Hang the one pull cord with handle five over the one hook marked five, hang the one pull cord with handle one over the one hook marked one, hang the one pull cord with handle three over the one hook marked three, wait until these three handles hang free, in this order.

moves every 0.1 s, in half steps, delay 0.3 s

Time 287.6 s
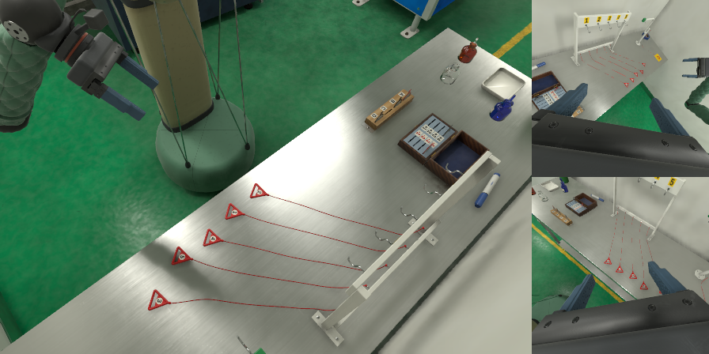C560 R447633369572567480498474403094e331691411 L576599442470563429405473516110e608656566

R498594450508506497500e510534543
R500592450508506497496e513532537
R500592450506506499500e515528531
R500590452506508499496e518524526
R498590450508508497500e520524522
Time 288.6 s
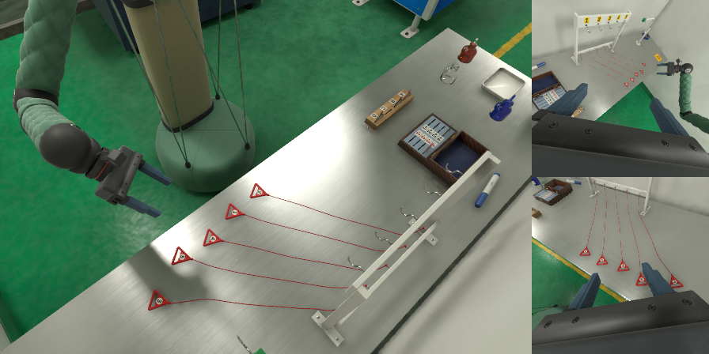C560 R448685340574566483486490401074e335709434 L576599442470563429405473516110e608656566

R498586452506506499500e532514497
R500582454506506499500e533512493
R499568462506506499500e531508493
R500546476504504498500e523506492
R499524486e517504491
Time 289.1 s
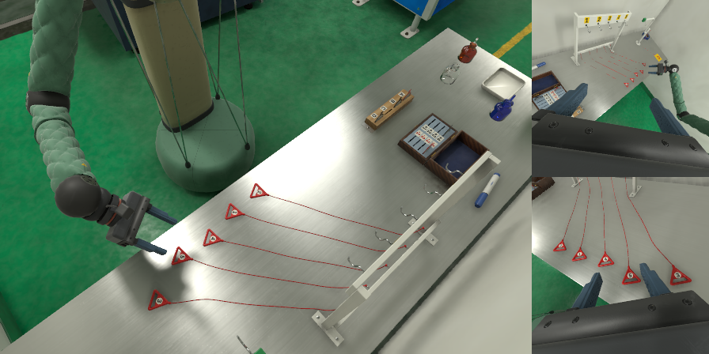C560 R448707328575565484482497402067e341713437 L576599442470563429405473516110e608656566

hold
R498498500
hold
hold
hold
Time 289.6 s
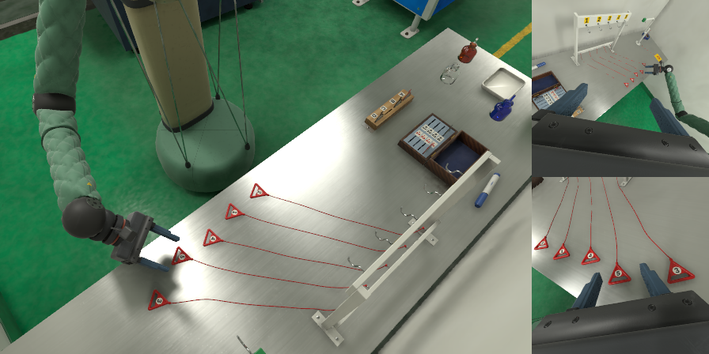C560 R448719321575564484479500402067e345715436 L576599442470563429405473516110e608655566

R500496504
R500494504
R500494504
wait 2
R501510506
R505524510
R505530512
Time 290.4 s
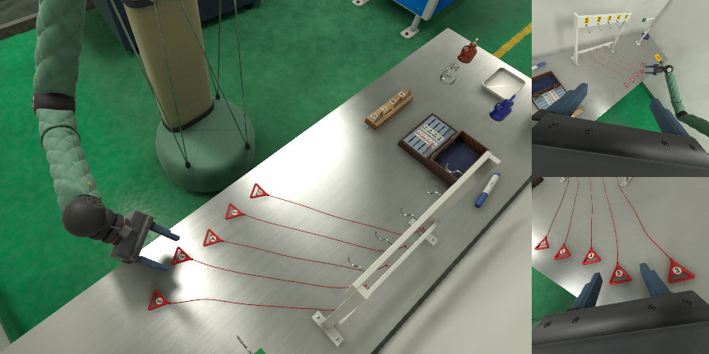C560 R448718322575564484479500402067e345715436 L576599442470563429405473516110e608655566

R503524508500502500500
R501520506
R502518504
R500510502
hold
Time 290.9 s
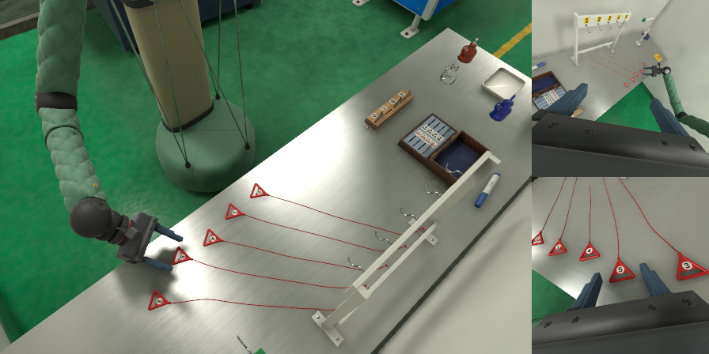C560 R449725323575564484478500402067e345716439 L576599442470563429405473516110e608655566

hold
R498498502500500500497
hold
R500498502500500500497
hold
R500498502500500500497
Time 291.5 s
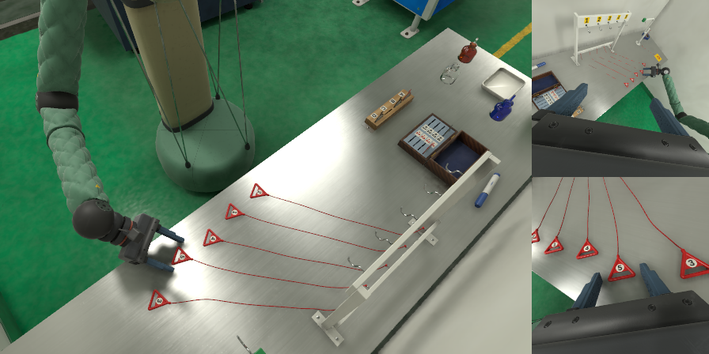C560 R449727324575564483478500402064e345716440 L576599442470563429405473516110e608655566

hold
R500498502500500500497
hold
R500498502500500500497
hold
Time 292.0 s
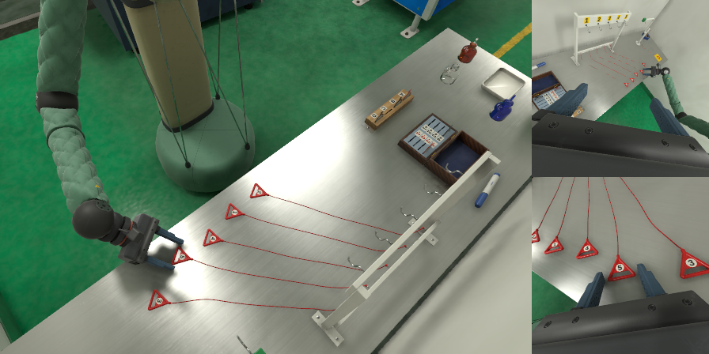C560 R449727324575564483478500402058e345716440 L576599442470563429405473516110e608656566

R500498502500500500497
hold
R500498502500500500497
hold
hold
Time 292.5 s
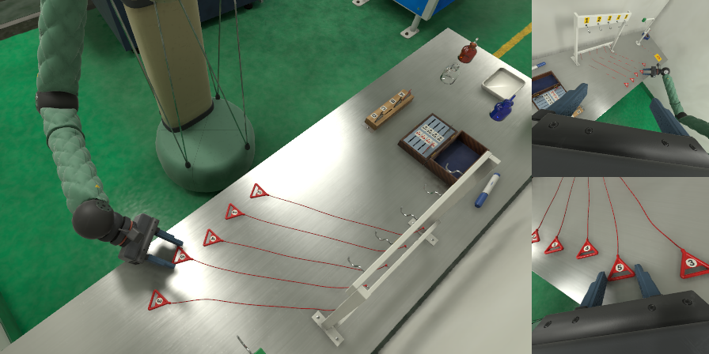C560 R449727324575564483478500402050e345716440 L576599442470563429405473516110e608655566

hold
R504480500e515500487
R512460499e518498479
R526434498e523494466
R543418496500504500500e530492456
R559414495498506500500e542494453
R571416496498508498500e554496454
R577418494498510498500e564498453
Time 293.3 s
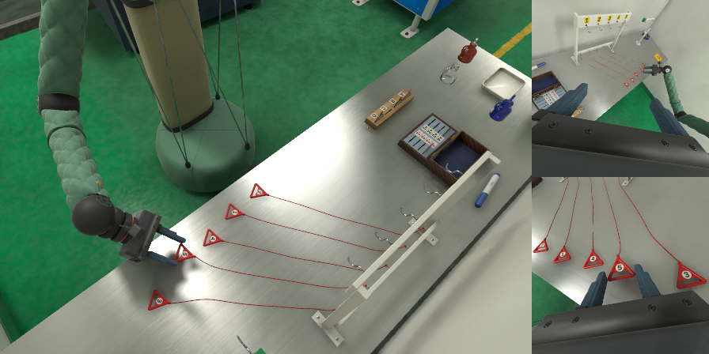C560 R453718323575564483478500402049e347716437 L576599442470563429405473516110e608656566

R579420495500512498500e570496454
R577424494500512498500e572494454
R577420494498510498500e576492454
R575422494498510498500
R577422494498510496500
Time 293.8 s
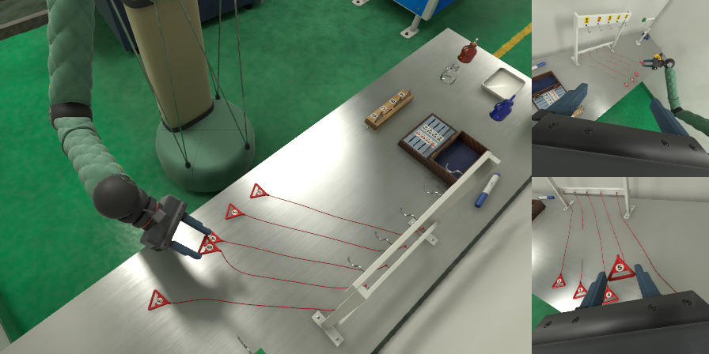C560 R472698321574564476469500405049e359715427 L576599442470563429405473516110e608655566

R577422494498512496500
R577422494498512498500e588482455
R577422494498510498500e592478456
R577422494498510498500e594474456
R575422494498510498500e592470458
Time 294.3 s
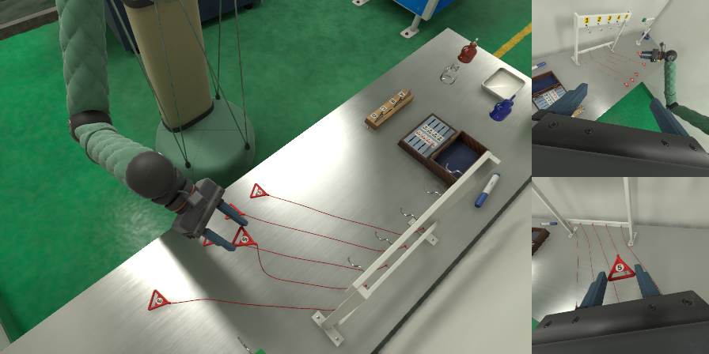C560 R492678319572561469460500408049e377712416 L576599442470563429405473516110e608655566

R575422494500512498500e592466460
R575422494500512498500e593462464
R573424494498510498500e591460466
R573426494498510498500e589460469
R563434493498510498500e579460473
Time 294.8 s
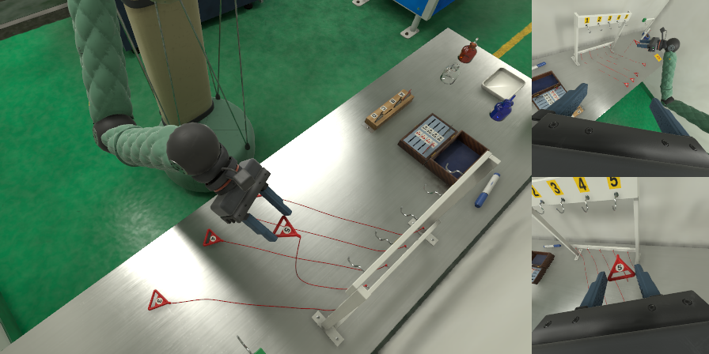C560 R510661317570560462453500412049e399706405 L576599442470563429405473516110e608655566

R549444496498508498500
R530462499
R512480499500502498500
R502492500
hold
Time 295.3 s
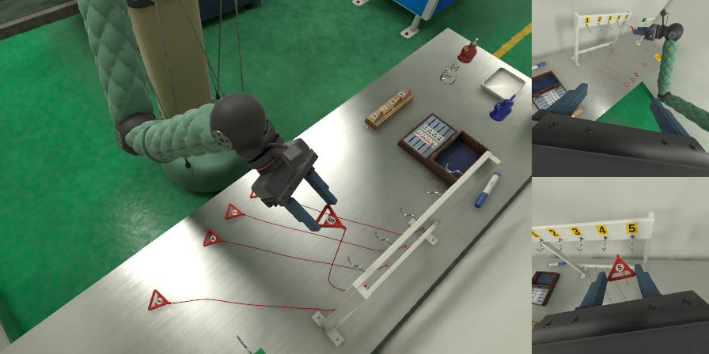C560 R529643315567559455445499417049e418696398 L576599442470563429405473516110e608655566

hold
hold
hold
R494498499
R492498497
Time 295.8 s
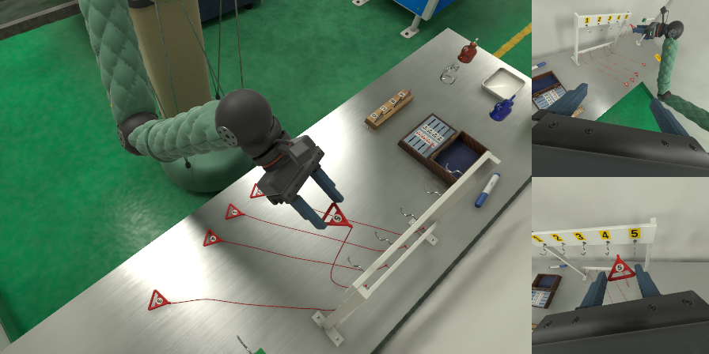C560 R530642315567559455445500417049e421695397 L576599442470563429405473516110e608655566

hold
hold
hold
hold
hold
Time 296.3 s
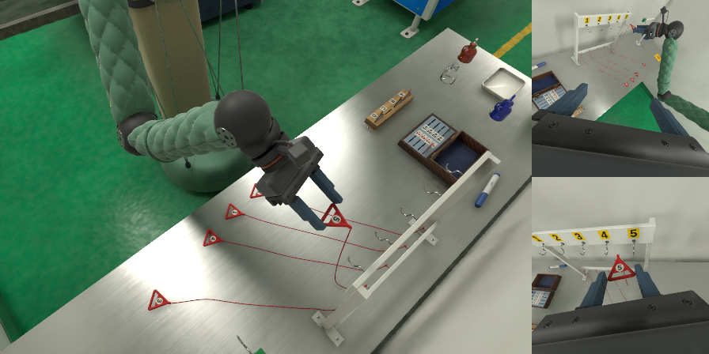C560 R530642315567559455445500417049e420695397 L576599442470563429405473516110e608655566

hold
hold
hold
R507498485
R519500467
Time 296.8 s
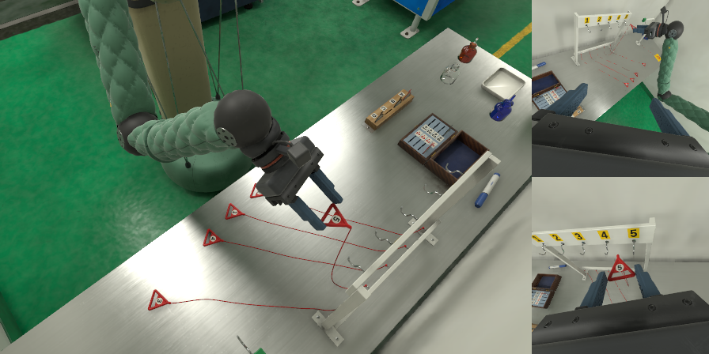C560 R530642315567559455445500417049e420695397 L576599442470563429405473516110e608655566

R522500454e531474485
R515502447e527474484
R490500447e509478483
R464500453e489486483
R450514470
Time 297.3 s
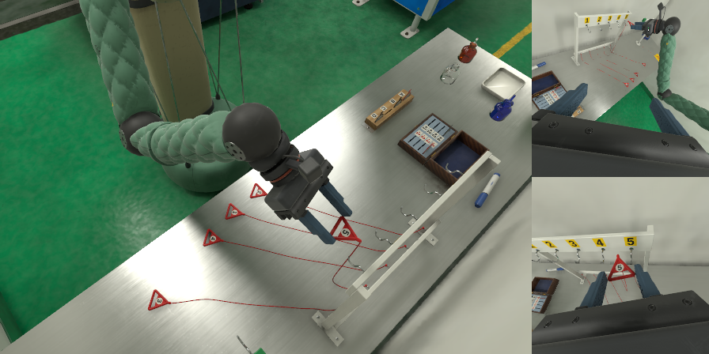C560 R534642308567559455445500417049e423692395 L576599442470563429405473516110e608655566

R455532484
R470556499
R485574507e481536531
R497594508e489540539
R503606508e490542541
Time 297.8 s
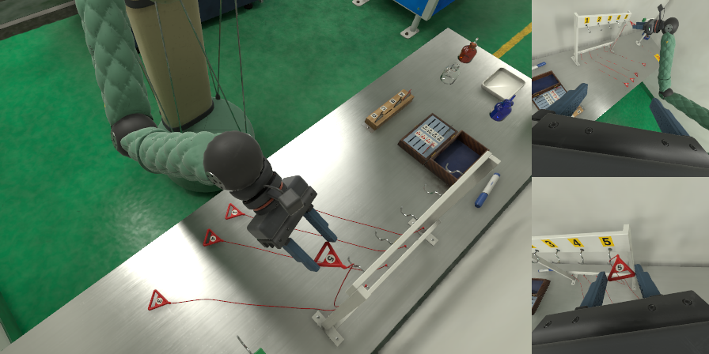C560 R526647299567559455445500417049e418691393 L576599442470563429405473516110e608655566

R507612509e492540542
R509614509e494536542
R509608509e497530538
R509610511e499530538
R509600511
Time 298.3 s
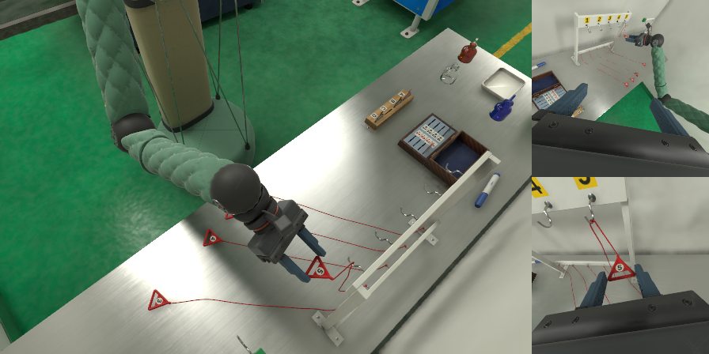C560 R527674301567559455445500417049e413703403 L576599442470563429405473516110e608655566

R509588509
R506572504
R502554500
R502542496
R506538495
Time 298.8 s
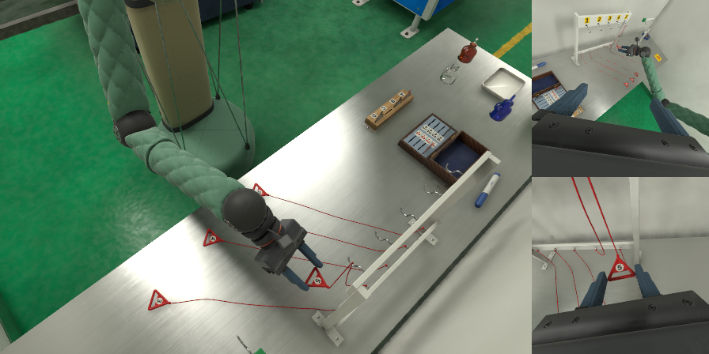C560 R530700303567559455445500417049e410710413 L576599442470563429405473516110e608655566

R511528493e526496502
R511522493
R506512497
hold
hold
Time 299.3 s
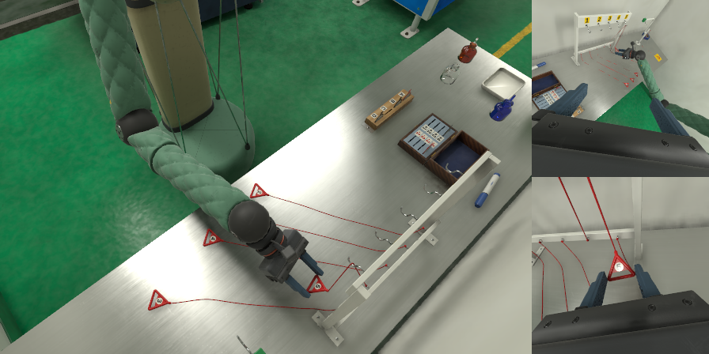C560 R532711302567559455445500417049e411712415 L576599442470563429405473516110e608655566

hold
hold
hold
R498496500500500500513
hold
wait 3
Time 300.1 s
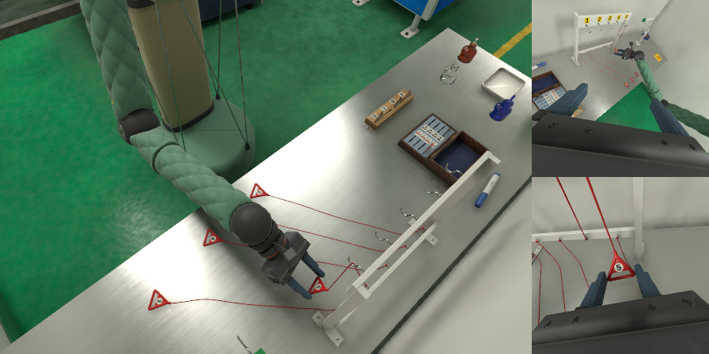C560 R533712301567559455445500417049e412712415 L576599442470563429405473516110e608655566

hold
R494498503
R481494512
R464490523500500500504
R440486539
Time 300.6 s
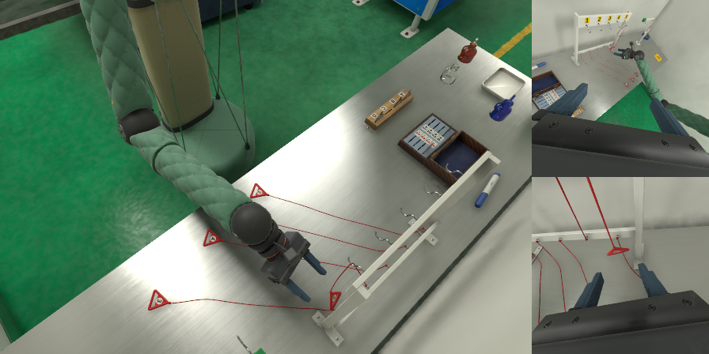C560 R533712301567559455445500417062e412712415 L576599442470563429405473516110e608655566

R425484556500496500500e440522527
R416492569502490502500e423524532
R415498577502486502500e413520531
R417506579502482502500e407514528
R421512580502480504500e407508526
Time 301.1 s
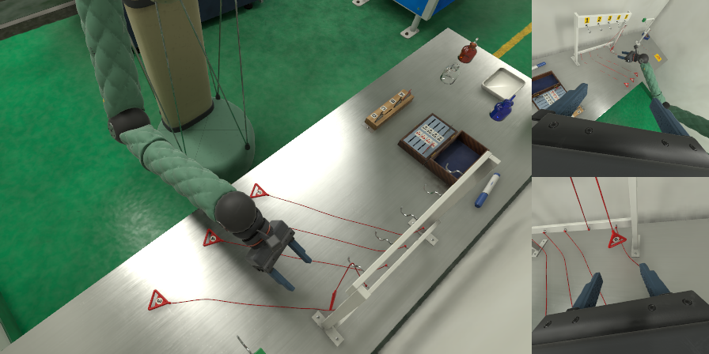C560 R522710309567559455445499416066e401716420 L576599442470563429405473516110e608655566

R423516582504478504500e405504526
R421516584504478504500e405500528
R420512586502478504500e403494530
R420512586502478504500e405490530
R425514582504480504500e411488529
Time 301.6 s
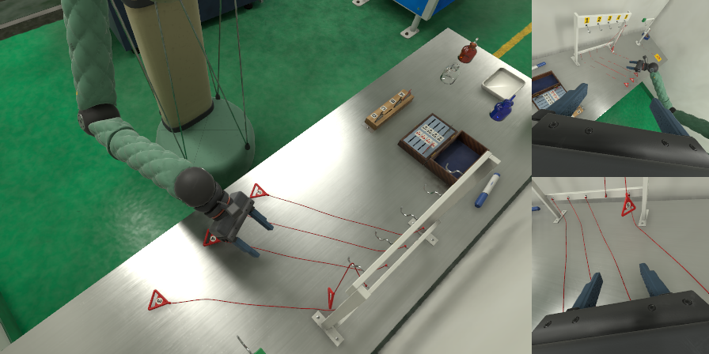C560 R502712330571562467458499409066e375720429 L576599442470563429405473516110e608655566

R429512574504480504500e419486527
R445508558502484502500
R462506541502488502500
R480504520
hold
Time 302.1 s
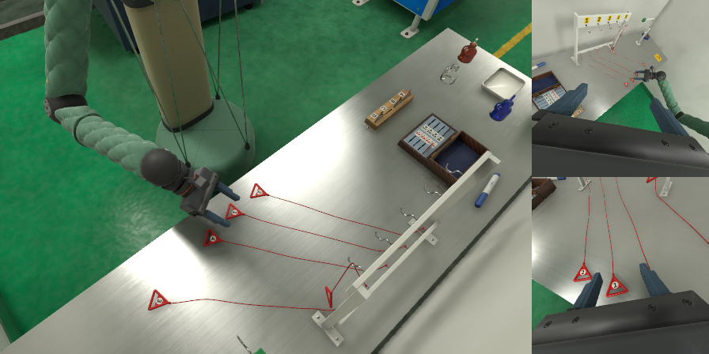C560 R484715349573565479473500404066e349718439 L576599442470563429405473516110e608656566

hold
hold
hold
hold
R500496504
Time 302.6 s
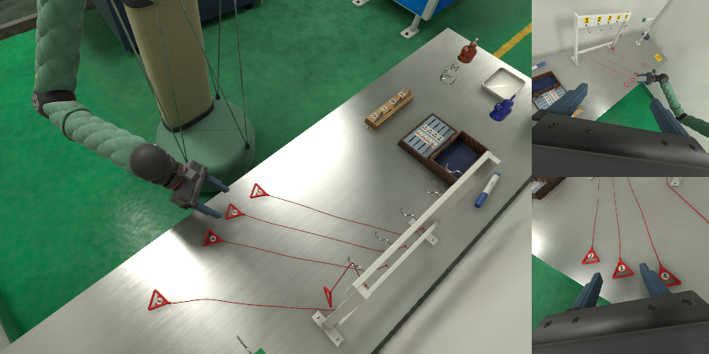C560 R477717355574566485480500402066e343716441 L576599442470563429405473516110e608656566

hold
hold
hold
hold
hold
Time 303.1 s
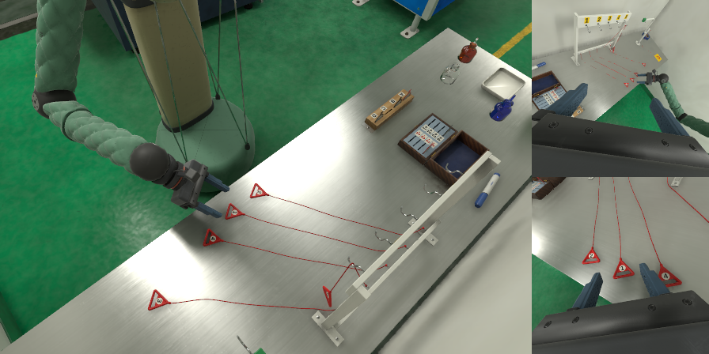C560 R477716356574566485480500402066e343716441 L576599442470563429405473516110e608655566

R508514499
R516530497
R518538498
R514536497
R508530499
